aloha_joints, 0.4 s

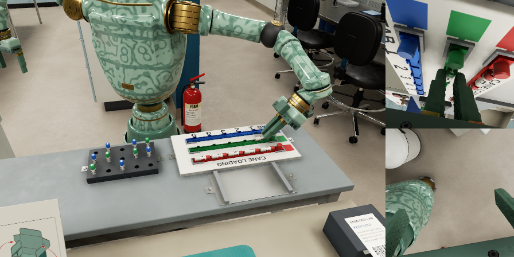R joints 14 124 -26 130 -91 64 -171, 319 -430 966, 0 0 -100, 0 -100 0, 110. L joints 119 115 -120 77 155 -96 -69, 270 606 893, 37 -54 -75, 82 58 -1, 11. Torso joints 292. Base. Camera 1077 692 1457, -75 -32 -57, -39 92 0
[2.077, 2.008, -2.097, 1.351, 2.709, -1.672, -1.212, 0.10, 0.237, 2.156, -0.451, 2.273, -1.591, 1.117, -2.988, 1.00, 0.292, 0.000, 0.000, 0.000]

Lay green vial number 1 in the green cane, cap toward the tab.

[2.087, 2.005, -2.128, 1.356, 2.697, -1.640, -1.231, 0.00, 0.237, 2.155, -0.451, 2.272, -1.591, 1.117, -2.988, 1.00, 0.292, 0.000, 0.000, 0.000]
